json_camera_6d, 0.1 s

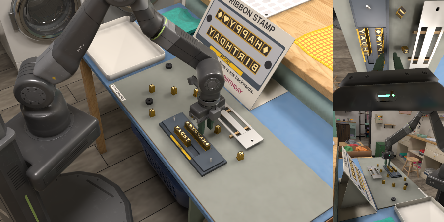R 129 55 1328, 1 70 72, 80 -44 41, 26. Base. Camera 1072, -1 -69 -72
{"arm": {"position": [0.129, 0.055, 1.328], "rotation": [-0.600, -0.572, 0.559, 0.800, -0.435, 0.414], "gripper": 0.026}, "base": [0.000, 0.000, 0.000]}

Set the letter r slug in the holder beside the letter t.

{"arm": {"position": [0.162, 0.040, 1.342], "rotation": [-0.635, -0.551, 0.542, 0.773, -0.461, 0.436], "gripper": 0.026}, "base": [0.000, 0.000, 0.000]}
